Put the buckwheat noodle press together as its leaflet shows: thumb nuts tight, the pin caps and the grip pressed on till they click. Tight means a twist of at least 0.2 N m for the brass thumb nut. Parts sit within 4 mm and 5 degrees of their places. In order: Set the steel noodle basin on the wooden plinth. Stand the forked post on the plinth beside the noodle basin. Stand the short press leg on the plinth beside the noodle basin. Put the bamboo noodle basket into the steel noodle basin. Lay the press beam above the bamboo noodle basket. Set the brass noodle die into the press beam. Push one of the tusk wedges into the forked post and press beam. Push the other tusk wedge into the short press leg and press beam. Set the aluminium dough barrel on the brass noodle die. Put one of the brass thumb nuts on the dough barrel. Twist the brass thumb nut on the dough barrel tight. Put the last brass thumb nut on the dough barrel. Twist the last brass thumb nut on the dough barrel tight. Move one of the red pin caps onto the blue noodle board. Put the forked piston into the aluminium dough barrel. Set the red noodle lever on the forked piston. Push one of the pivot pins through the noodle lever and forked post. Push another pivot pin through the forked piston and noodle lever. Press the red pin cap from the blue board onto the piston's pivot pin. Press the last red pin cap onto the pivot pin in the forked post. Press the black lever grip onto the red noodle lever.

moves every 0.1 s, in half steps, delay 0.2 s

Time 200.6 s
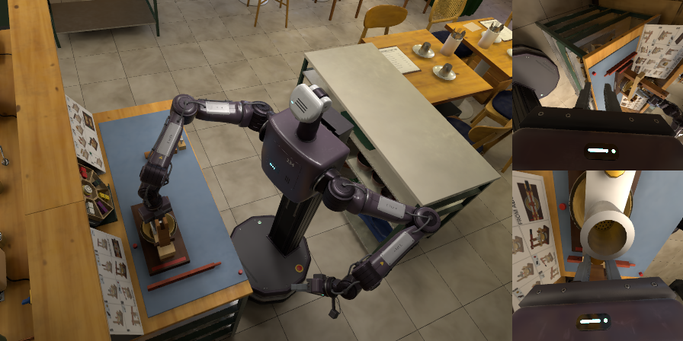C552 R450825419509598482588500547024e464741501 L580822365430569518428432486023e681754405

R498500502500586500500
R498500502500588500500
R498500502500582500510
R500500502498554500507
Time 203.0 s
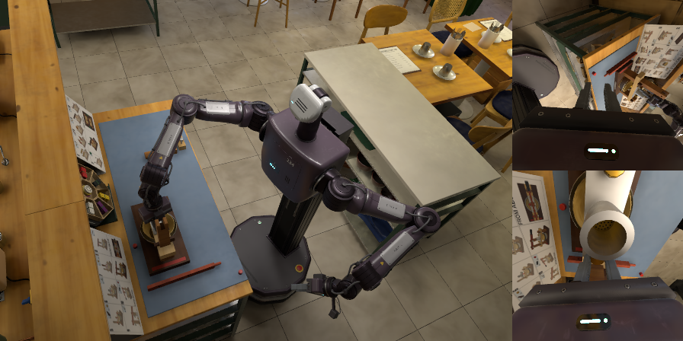C552 R450825419509598483588500547025e465740501 L580822365430569518428432486023e681754405

R498500502500586498500
R500500502500588500500
R498500502498582500510e500506498
R500500502498554498507
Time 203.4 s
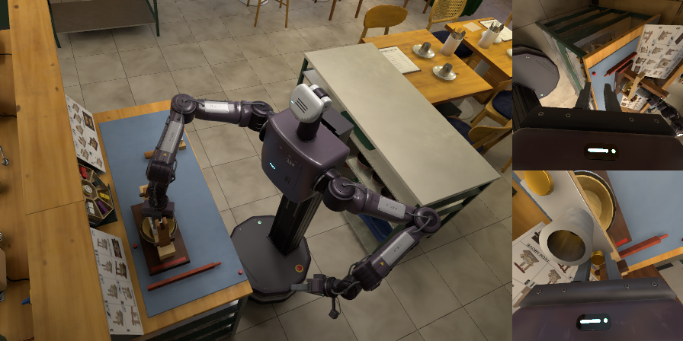C552 R449825419496598481598501481024e463745504 L580822365430569518428432486023e681754405

R500500502500516498500
R500500502500468500500
R502500502500430500500
R502498504500416500500
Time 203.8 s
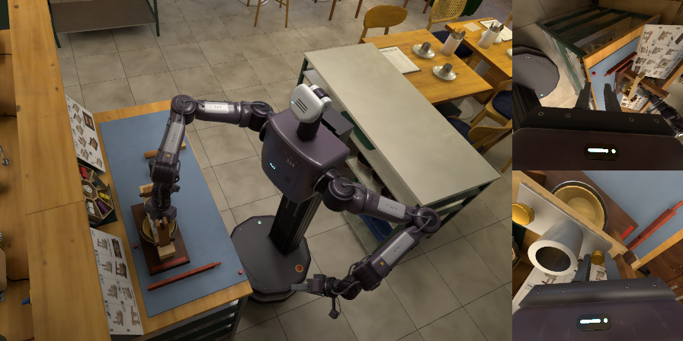C552 R449825419493598481595500469034e463744504 L580822365430569518428432486023e681754405

R502498504500414500500e504482485
R502498502500412500500
R502498502500412500500
R502500504500412500500
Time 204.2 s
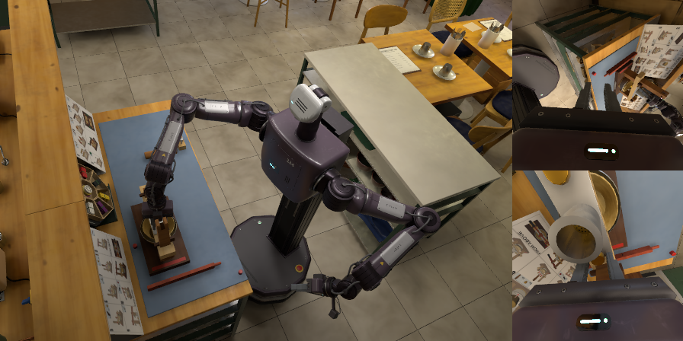C552 R450825419506598481594500534031e464741502 L580822365430569518428432486023e681753405

R502498504500412500500
R502498504500414500500
R500498504500420500484e520480449
R500498504498446500500
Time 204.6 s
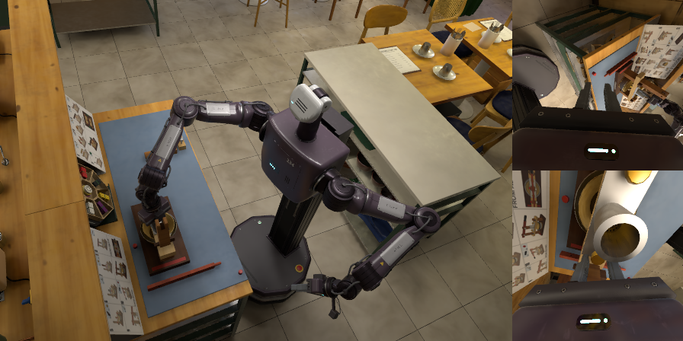C552 R450825419517598490553500585031e467738493 L580822365430569518428432486023e681753405

R500498504498476500500
R501500506500494500500
R500500504
hold
